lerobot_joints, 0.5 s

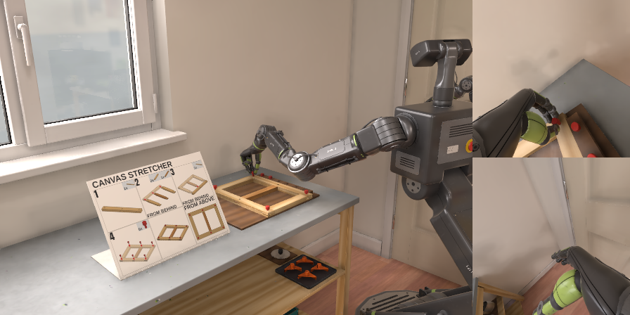R joints 10 61 32 124 78 -89 81, 419 -354 288, 35 71 -61, 80 -57 -21, 96, tips 15 -12 123, 21 106 124, 4 106 125, -13 107 122, -28 104 102. L joints 53 36 -28 64 32 -70 22, 651 402 53, 0 0 -100, -96 -29 0, 7, tips 15 -33 124, 25 -56 125, 6 -55 125, -10 -43 56, -22 -42 51. Torso joints 295. Base. Camera -1043 1278 712, 86 -41 -30, -43 -90 -2
{"right_j1.pos": 10.4, "right_j2.pos": 60.9, "right_j3.pos": 32.2, "right_j4.pos": 124.1, "right_j5.pos": 77.8, "right_j6.pos": -88.7, "right_j7.pos": 80.9, "right_grip.pos": 100, "right_thumb_x.pos": 14.9, "right_thumb_y.pos": -12.0, "right_thumb_z.pos": 123.1, "right_index_x.pos": 21.1, "right_index_y.pos": 105.6, "right_index_z.pos": 124.2, "right_middle_x.pos": 3.9, "right_middle_y.pos": 106.3, "right_middle_z.pos": 125.3, "right_ring_x.pos": -12.6, "right_ring_y.pos": 106.7, "right_ring_z.pos": 121.6, "right_little_x.pos": -28.2, "right_little_y.pos": 104.4, "right_little_z.pos": 102.2, "left_j1.pos": 52.5, "left_j2.pos": 35.9, "left_j3.pos": -28.2, "left_j4.pos": 63.6, "left_j5.pos": 32.0, "left_j6.pos": -70.4, "left_j7.pos": 22.1, "left_grip.pos": 8, "left_thumb_x.pos": 14.9, "left_thumb_y.pos": -33.3, "left_thumb_z.pos": 124.5, "left_index_x.pos": 24.5, "left_index_y.pos": -56.4, "left_index_z.pos": 125.5, "left_middle_x.pos": 6.4, "left_middle_y.pos": -54.6, "left_middle_z.pos": 125.1, "left_ring_x.pos": -10.0, "left_ring_y.pos": -43.1, "left_ring_z.pos": 55.7, "left_little_x.pos": -22.0, "left_little_y.pos": -42.1, "left_little_z.pos": 50.7, "t1.pos": 294.5, "forward.pos": 0.0, "left.pos": 0.0, "turn_left.pos": 0.0}

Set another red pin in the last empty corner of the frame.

{"right_j1.pos": 10.5, "right_j2.pos": 61.0, "right_j3.pos": 32.0, "right_j4.pos": 124.1, "right_j5.pos": 77.8, "right_j6.pos": -88.6, "right_j7.pos": 81.0, "right_grip.pos": 100, "right_thumb_x.pos": 14.9, "right_thumb_y.pos": -12.0, "right_thumb_z.pos": 123.1, "right_index_x.pos": 21.1, "right_index_y.pos": 105.6, "right_index_z.pos": 124.3, "right_middle_x.pos": 3.9, "right_middle_y.pos": 106.3, "right_middle_z.pos": 125.3, "right_ring_x.pos": -12.6, "right_ring_y.pos": 106.7, "right_ring_z.pos": 121.6, "right_little_x.pos": -28.2, "right_little_y.pos": 104.3, "right_little_z.pos": 102.2, "left_j1.pos": 51.8, "left_j2.pos": 35.5, "left_j3.pos": -28.3, "left_j4.pos": 62.7, "left_j5.pos": 31.7, "left_j6.pos": -69.0, "left_j7.pos": 22.0, "left_grip.pos": 0, "left_thumb_x.pos": 17.9, "left_thumb_y.pos": -48.3, "left_thumb_z.pos": 119.5, "left_index_x.pos": 21.5, "left_index_y.pos": -46.4, "left_index_z.pos": 121.5, "left_middle_x.pos": 6.3, "left_middle_y.pos": -49.7, "left_middle_z.pos": 123.2, "left_ring_x.pos": -10.1, "left_ring_y.pos": -43.3, "left_ring_z.pos": 55.7, "left_little_x.pos": -21.4, "left_little_y.pos": -41.5, "left_little_z.pos": 51.1, "t1.pos": 294.4, "forward.pos": -0.1, "left.pos": -0.1, "turn_left.pos": 0.0}
